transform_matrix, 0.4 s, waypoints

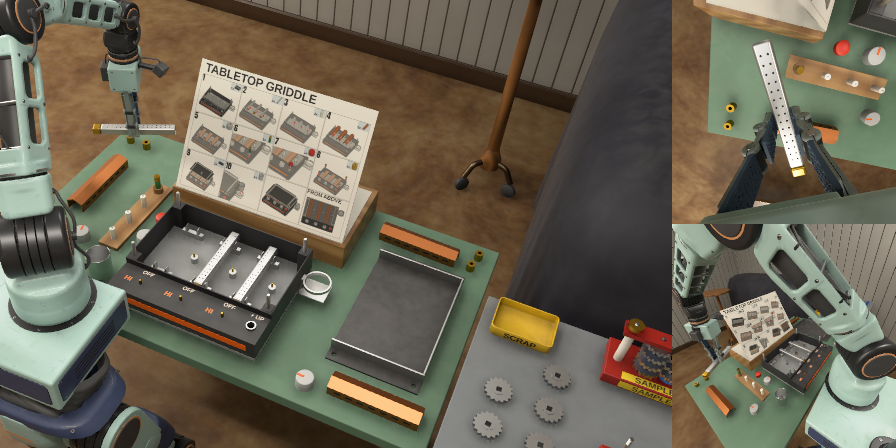R 545 156 179, 1 0 -100, -90 -43 -1, 21. Base. Camera -604 -692 1241, 69 20 -70, 35 -93 8
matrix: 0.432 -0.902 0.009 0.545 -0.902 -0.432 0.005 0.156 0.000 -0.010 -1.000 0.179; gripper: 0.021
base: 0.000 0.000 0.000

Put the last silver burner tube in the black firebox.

matrix: 0.829 -0.559 -0.004 0.460 -0.559 -0.829 0.000 0.113 -0.003 0.002 -1.000 0.199; gripper: 0.016
